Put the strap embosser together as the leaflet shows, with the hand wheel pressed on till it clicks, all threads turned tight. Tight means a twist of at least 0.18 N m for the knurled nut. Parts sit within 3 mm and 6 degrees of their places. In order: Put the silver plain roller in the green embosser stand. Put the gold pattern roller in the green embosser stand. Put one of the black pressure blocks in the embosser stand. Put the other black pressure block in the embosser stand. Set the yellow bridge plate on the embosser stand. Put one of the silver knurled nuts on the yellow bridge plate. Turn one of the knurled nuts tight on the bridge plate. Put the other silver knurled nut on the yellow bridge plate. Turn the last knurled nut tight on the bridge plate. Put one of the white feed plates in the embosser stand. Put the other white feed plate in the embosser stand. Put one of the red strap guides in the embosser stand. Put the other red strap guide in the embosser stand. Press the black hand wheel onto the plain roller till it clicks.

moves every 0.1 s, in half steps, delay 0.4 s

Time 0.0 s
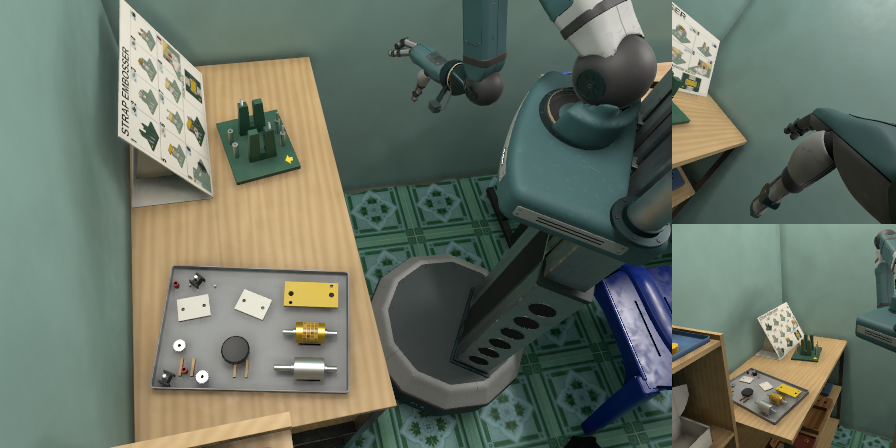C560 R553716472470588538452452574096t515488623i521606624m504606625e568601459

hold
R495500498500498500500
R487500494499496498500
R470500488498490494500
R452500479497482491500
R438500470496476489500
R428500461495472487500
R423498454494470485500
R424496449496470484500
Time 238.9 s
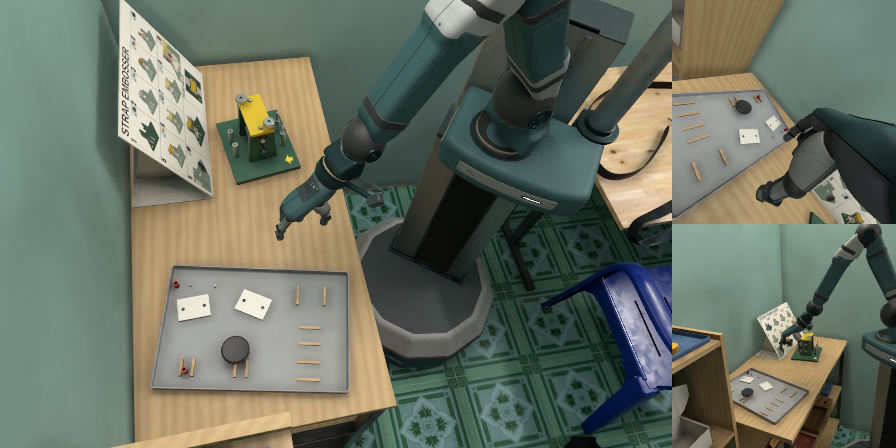C560 R498719363500600500410500457052t515501624i515592626m506543574e567594401

B500500574
B500500570
B500500565
R500500500 B500500561
B500500555
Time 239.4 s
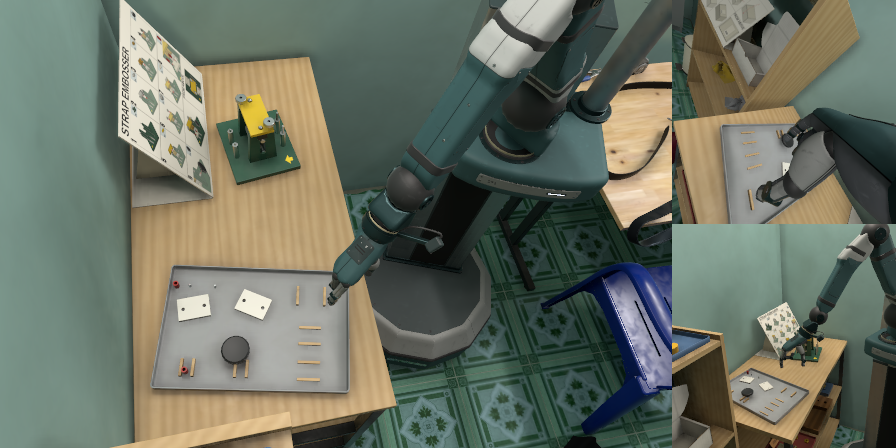C560 R523719335500600500427500432052t515501624i515592626m506543574e577594391

B500500549
R500500500 B500500543
B500500537
B500500531
R500500500 B500500524
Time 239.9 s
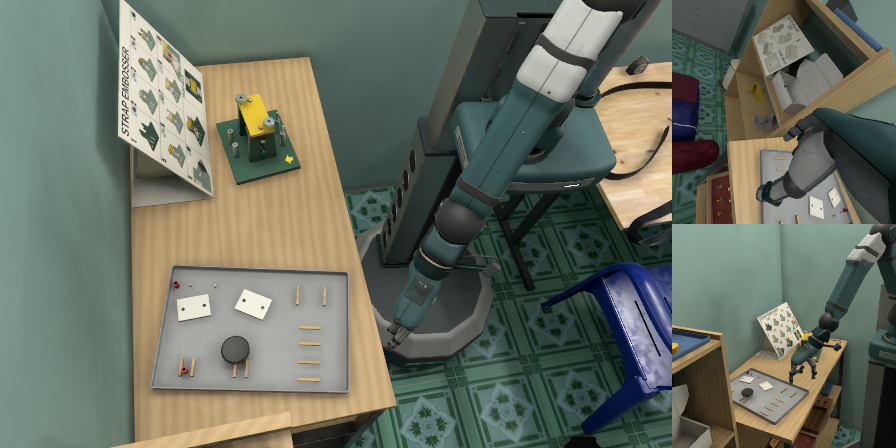C560 R546719319500600500444500417052t515501624i515592626m506543574e587594386

R498500501 B500500517
B500500509
B502500503
B511500500
B525500500
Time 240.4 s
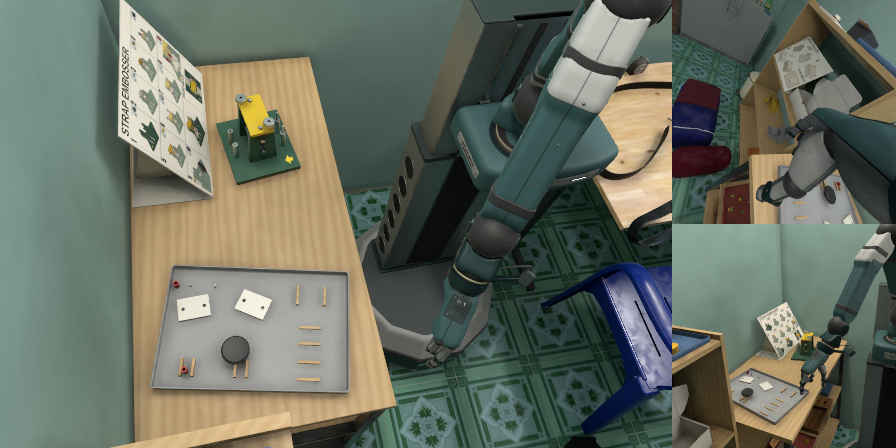C560 R561719312500600500455500411052t515501624i515592626m506543574e592594384

B539500500
B551500500
B559500500
B562500500
B561500500
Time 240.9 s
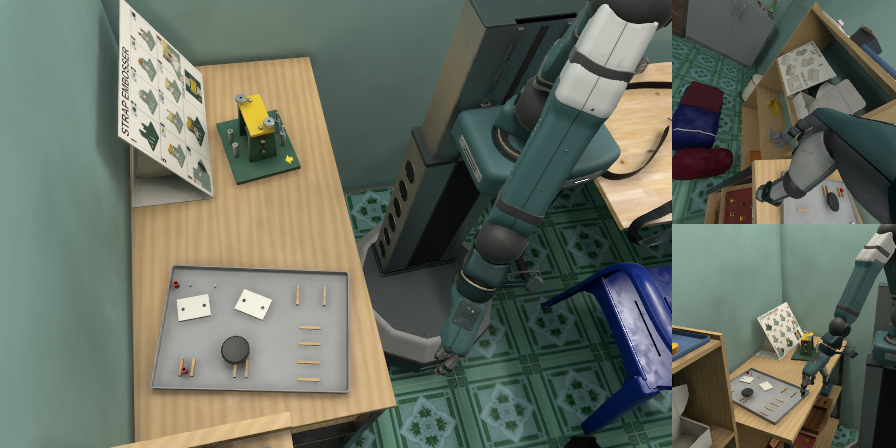C560 R564719308500600500457500410052t515501624i515592626m506543574e594594379

B556500500
B548500500
B536500500
B522500500
B508500499
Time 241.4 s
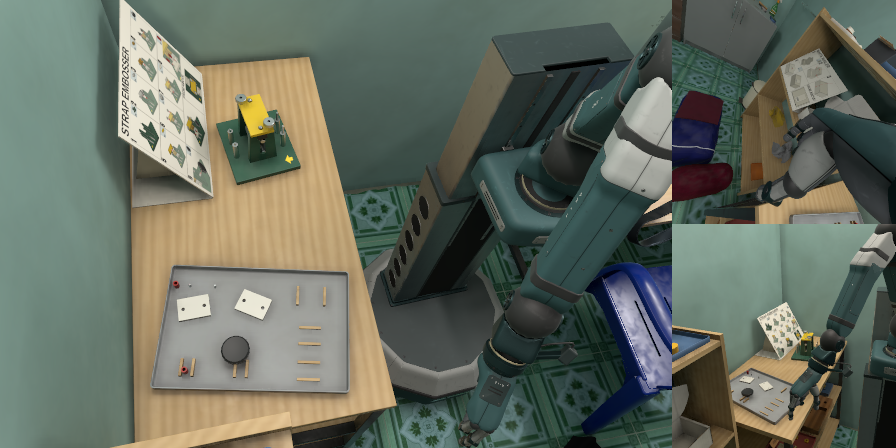C560 R571719279500600500457500410052t515501624i515592626m506543574e602594351

B501500492
B499500480
R499500498 B499500467
B499500456
R498500501 B500500446
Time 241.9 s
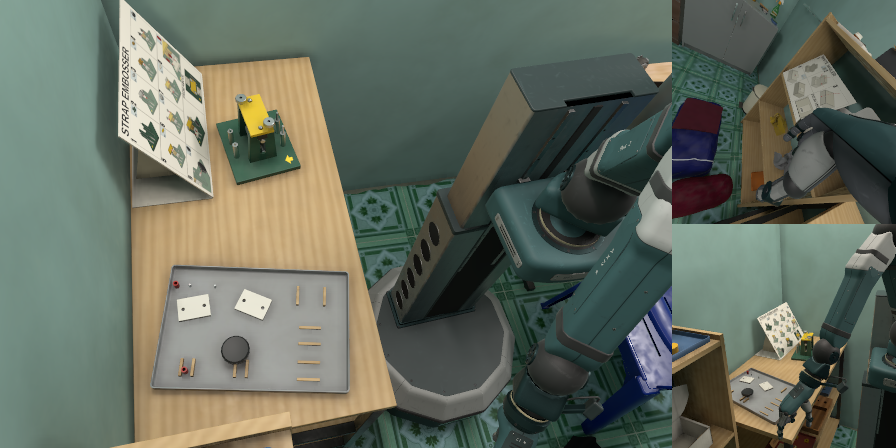C560 R575719263500600501457501410052t515501624i515592626m506543574e606594335

R499500503 B500500437
R498500501500502500500 B500500430
B500500425
B500500421
B500500419
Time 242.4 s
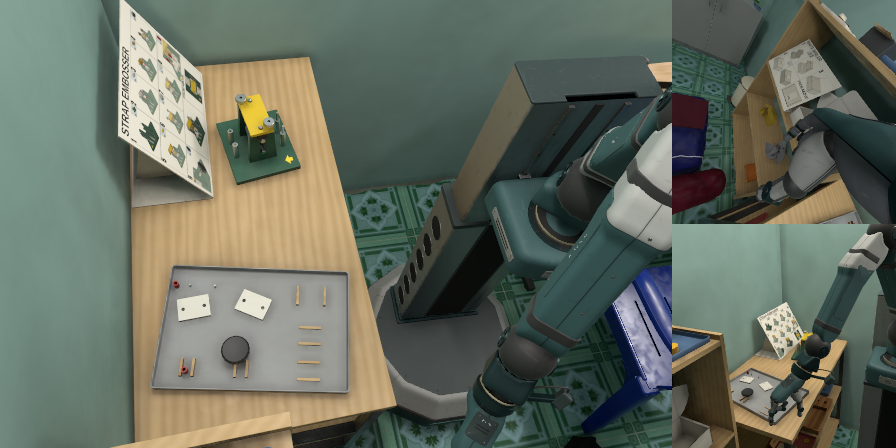C560 R561719270500600500446500416052t515501624i515592626m506543574e600594337

B500500418
B500500420
B500500424
B500500429
B500500435
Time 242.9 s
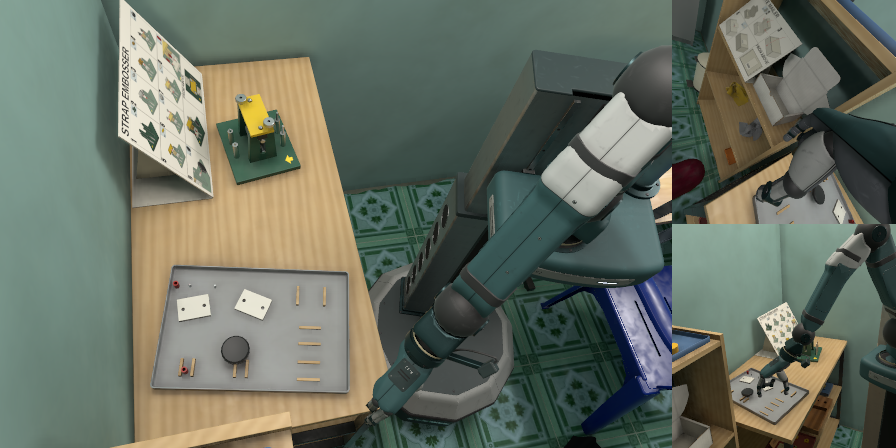C560 R533719289500600500425500434052t515501624i515592626m506543574e589594343

B500500444
B500500455
B500500466
R502500499 B500500477
B500500489
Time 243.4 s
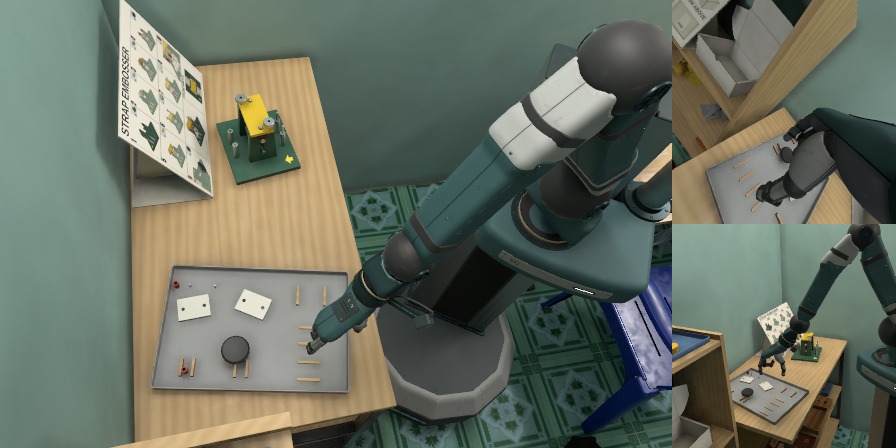C560 R511719315501600500410500457052t515501624i515592626m506543574e580594352

R501500497500498500500
hold
R500500500500500500500
hold
hold
